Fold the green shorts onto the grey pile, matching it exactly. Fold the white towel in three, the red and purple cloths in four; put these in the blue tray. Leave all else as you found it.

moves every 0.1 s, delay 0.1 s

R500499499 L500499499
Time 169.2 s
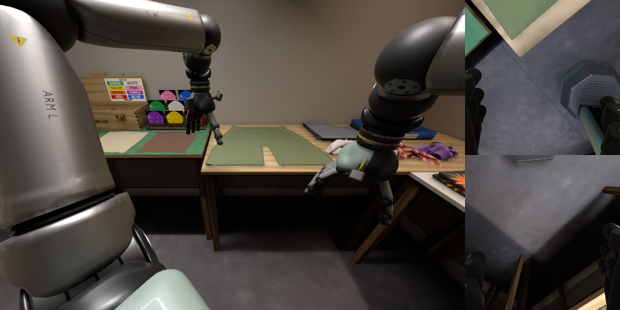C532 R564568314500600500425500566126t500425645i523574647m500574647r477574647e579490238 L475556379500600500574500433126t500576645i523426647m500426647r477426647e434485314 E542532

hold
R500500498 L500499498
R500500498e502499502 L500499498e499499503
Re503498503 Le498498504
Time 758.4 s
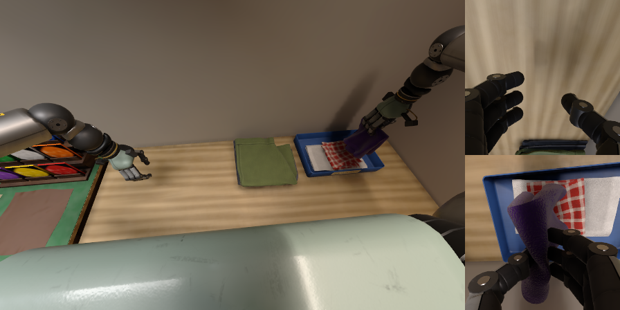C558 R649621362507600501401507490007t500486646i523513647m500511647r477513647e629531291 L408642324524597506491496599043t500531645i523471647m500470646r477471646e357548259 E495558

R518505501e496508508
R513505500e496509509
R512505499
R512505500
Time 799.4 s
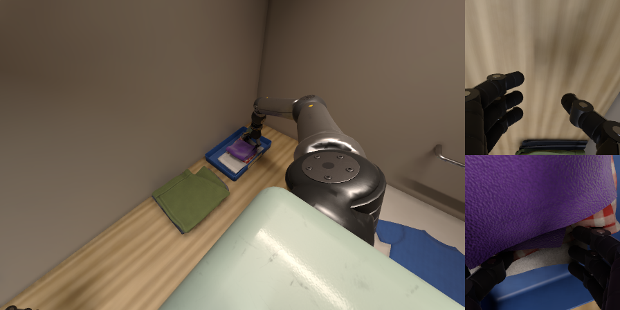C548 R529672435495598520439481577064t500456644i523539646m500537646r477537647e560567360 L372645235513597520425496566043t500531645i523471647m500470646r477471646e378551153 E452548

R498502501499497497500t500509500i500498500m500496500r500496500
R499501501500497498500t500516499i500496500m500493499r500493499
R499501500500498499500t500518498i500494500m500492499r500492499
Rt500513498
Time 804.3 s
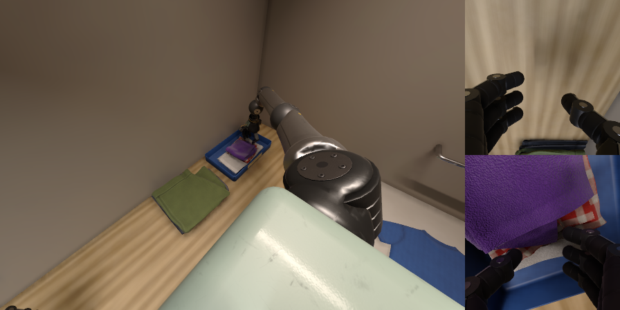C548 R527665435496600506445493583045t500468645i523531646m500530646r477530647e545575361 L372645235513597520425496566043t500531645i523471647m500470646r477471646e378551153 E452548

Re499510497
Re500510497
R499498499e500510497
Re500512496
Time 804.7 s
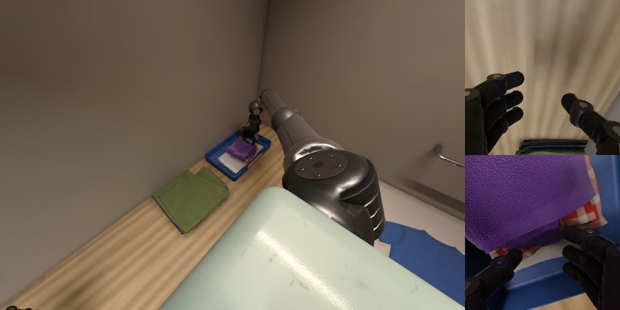C548 R527664435496600506445492583045t500468645i523531646m500530646r477530647e546579360 L372645235513597520425496567043t500531645i523471647m500470646r477471646e378551153 E452548

R500498498500500500500e500511496
Re499510496
R499499499e498511496
Re498512495
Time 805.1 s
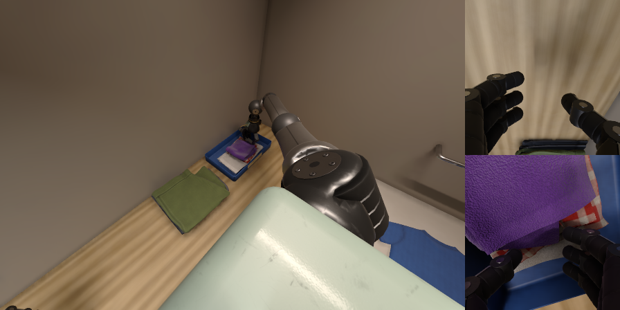C548 R527664435496600506445493583045t500468645i523531646m500530646r477530647e547584358 L372645235513597520425496566043t500531645i523471647m500470646r477471646e378551153 E452548

Re498513495
Re497513494
R499499498e496514493
Re495515493
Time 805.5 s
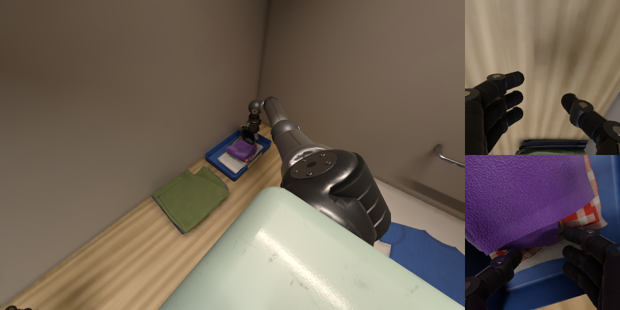C548 R527664435496600506445493583045t500468645i523531646m500530646r477530647e546590355 L372645235513597520425496566043t500531645i523471647m500470646r477471646e378551153 E452548

Re493516493
R500498498500499500500e493514493
R501492497499493501500e494507496
R502487496499487502500
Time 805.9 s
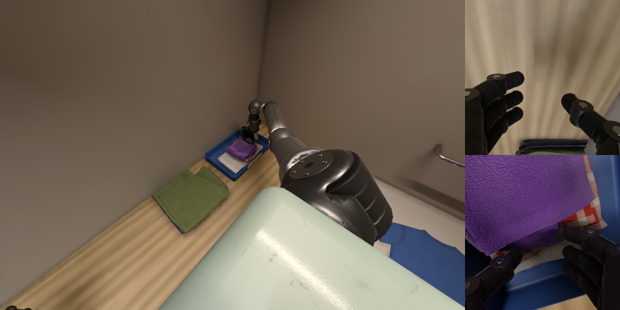C548 R527664435496600506444493582045t500468645i523531646m500530646r477530647e543595352 L372645235513597520425496566043t500531645i523471647m500470646r477471646e378551153 E452548

R501484496499485503500
R501483496498485503500
R501483496498485502500
R502485496499485502500
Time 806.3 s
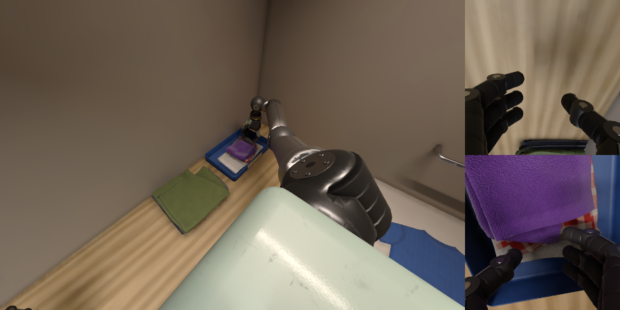C548 R528657434491600502427492568045t500468645i523531646m500530646r477530647e544590355 L372645235513597520425496566043t500531645i523471647m500470646r477471646e378551153 E452548

R501491495499484503500
R501496495499483503500
R501499496500483503500
R501499496500483504500
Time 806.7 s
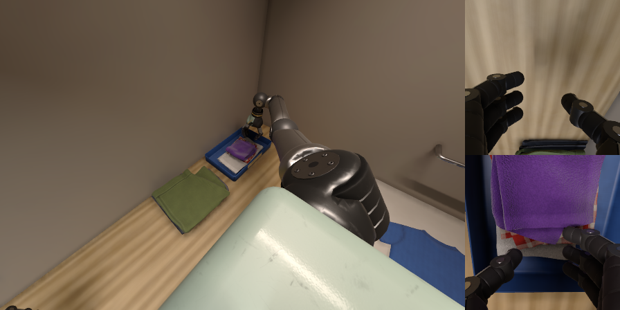C548 R528655432487599499413489548045t500468645i523531646m500530646r477530647e545585357 L372645235513597520425496567043t500531645i523471647m500470646r477471646e378551153 E452548

R501499495500483504500
R500499495500484503500
R501500495500484503500
R501499496501483504500
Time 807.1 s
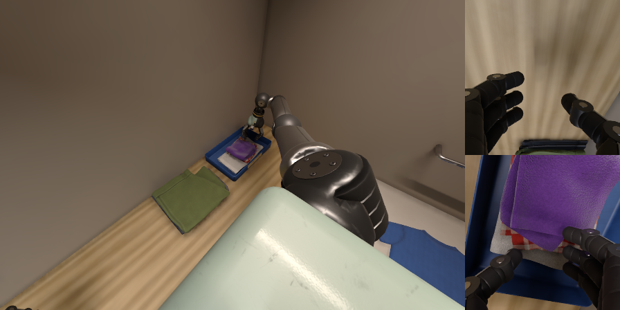C548 R528655431483598495404485525045t500468645i523531646m500530646r477530647e547582358 L372645235513597520425496567043t500531645i523471647m500470646r477471646e378551153 E452548

R501499496501483504500
R501500495500483503500
R501499495500483503500
R500499496500483503500e500497501
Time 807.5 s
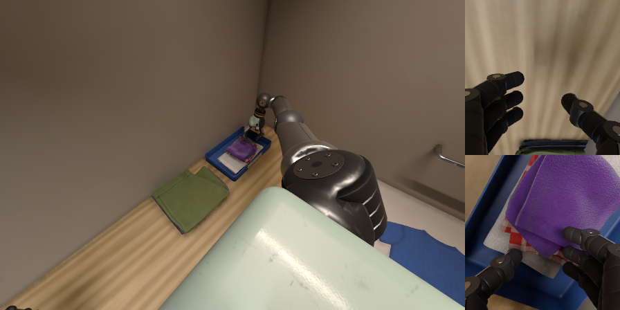C548 R528655429480597491402479499045t500468645i523531646m500530646r477530647e548578360 L371645235513597520425496567043t500531645i523471647m500470646r477471646e378551153 E452548

R500499495500483504500e498502500
R500499495500483504500e498503499
R501499496501483503500e498503499
R500500495501483503500e497504499
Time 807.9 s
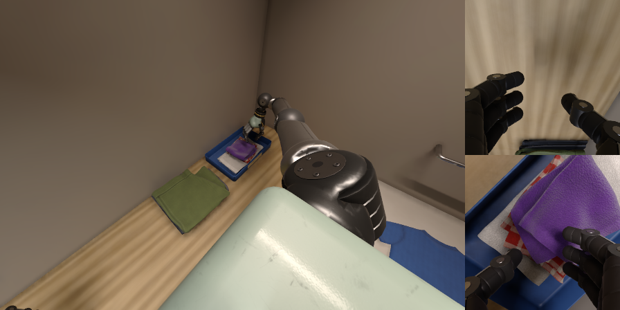C548 R528655428477596485407474475045t500468645i523531646m500530646r477530647e548579359 L371645235513597520425496566043t500531645i523471647m500470646r477471646e378551153 E452548

R500500495500483503500e496504499
R500499496500483503500e496504499
R500499496500483504500e496504499
R500499496501483504500
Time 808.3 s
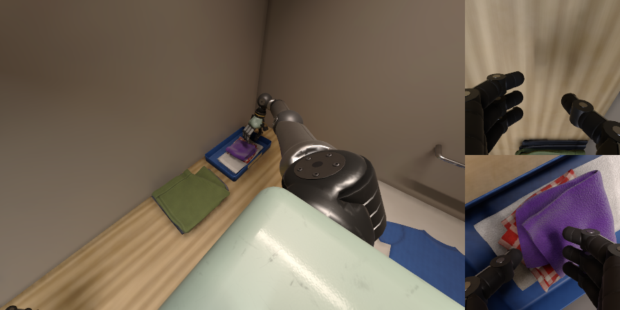C548 R528656426477595480417470452045t500468645i523531646m500530646r477530647e547580359 L372645235513597520425496567043t500531645i523471647m500470646r477471646e378551153 E452548

R500499495501483503500
R500499495500483503500
R500499496500483503500e495501500
R501499496501484503500e494506499
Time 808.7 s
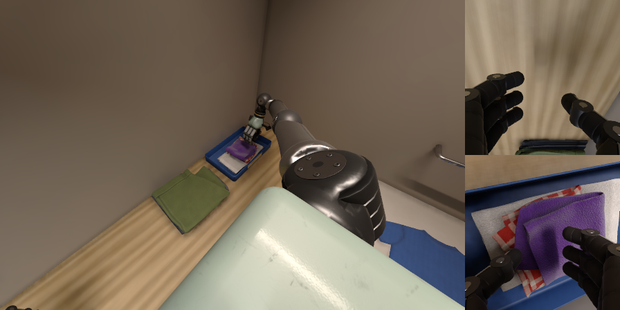C548 R528656425478594474434466433045t500468645i523531646m500530646r477530647e546580359 L371645235513597520425496567043t500531645i523471647m500470646r477471646e378551153 E452548

R500499496501490502500e496505499
Re497502500
R500499498500499500500
hold
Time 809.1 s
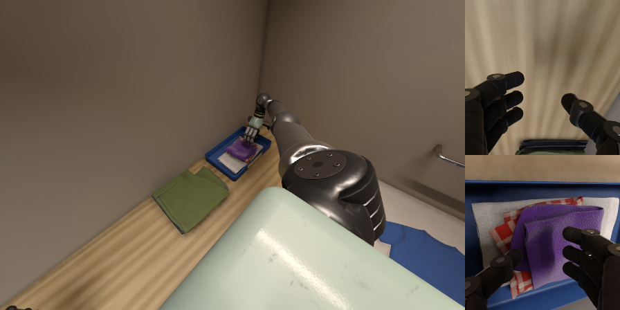C548 R528656424479594473444466425045t500468645i523531646m500530646r477530647e545581359 L372645235513597520425496567043t500531645i523471647m500470646r477471646e378551153 E452548

hold
R500498499
hold
Re500503501 L500499499e499504501
Re500506502 Le500507500
R501498498e500507502 Le500509499
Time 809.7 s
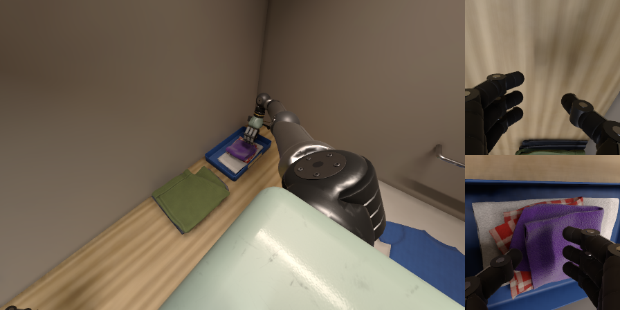C548 R528655424480594473444466425045t500468645i523531646m500530646r477530647e545581359 L371644235513597520425496567043t500531645i523471647m500470646r477471646e378551152 E452548

Re501507502 L500498499e500510499
R500497498e501508503 Le500512499
Re501508504 Le500514499
Re502508504 Le500515500
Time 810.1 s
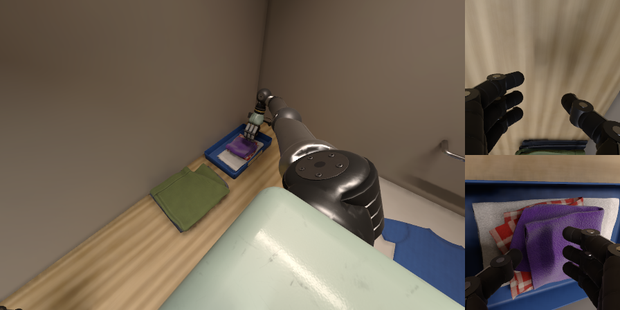C548 R528648424480594473444466425045t500468645i523531646m500530646r477530647e546577361 L371637235513597521425496566043t500531645i523471647m500470646r477471646e379549151 E452548

Re502508503 Le500515500
Re502507503 Le500514500
Re502507503 Le500514501
Re503507503 Le500514501
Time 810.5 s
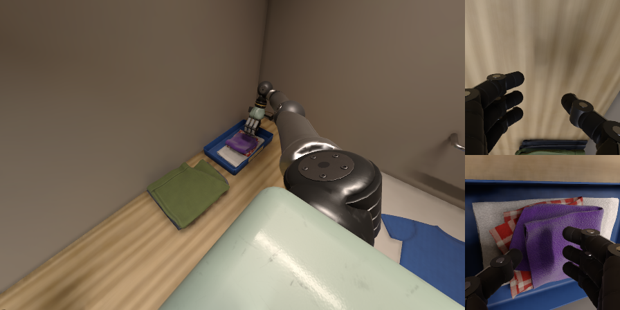C548 R528639424480594473444466425045t500468645i523531646m500530646r477530647e547572362 L371628235513597520425496566043t500531645i523471647m500470646r477471646e380547150 E452548

R500499499e502506502 Le499513502
Re501505502 Le499511502
Re501504501 Le499508502
R501500498 L500501499
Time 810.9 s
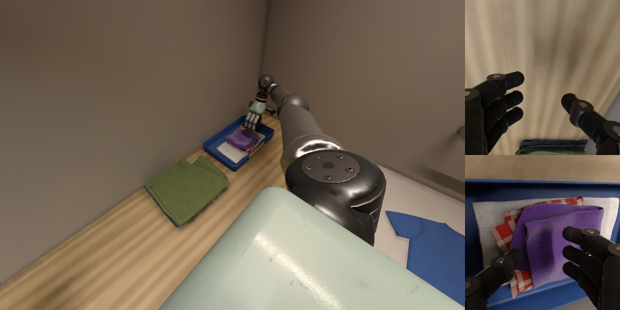C548 R528632424479594473444466425045t500468645i523531646m500530646r477530647e549566363 L371621235513597520425496567043t500531645i523471647m500470646r477471646e380545150 E452548

Re499503500 Le499503502
hold
hold
hold
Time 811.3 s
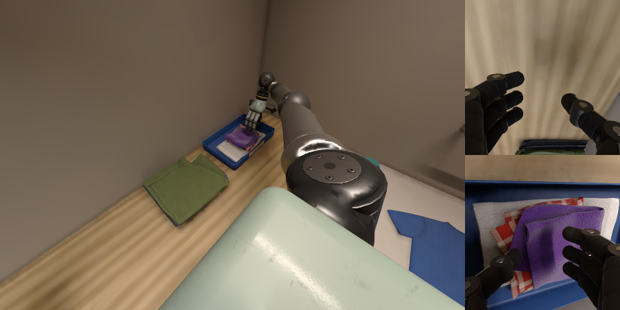C548 R528631424480594472444466425045t500468645i523531646m500530646r477530647e549565363 L371620235513597520425496567043t500531645i523471647m500470646r477471646e380544150 E452548

R497501501499501503500t500503500i500497500m500497500r500497500
R494503504498501505500t500505500i500495500m500495500r500495500
R494504506498501506500r500495500
R494504507498501506500t500505500i500495500m500495500r500495500
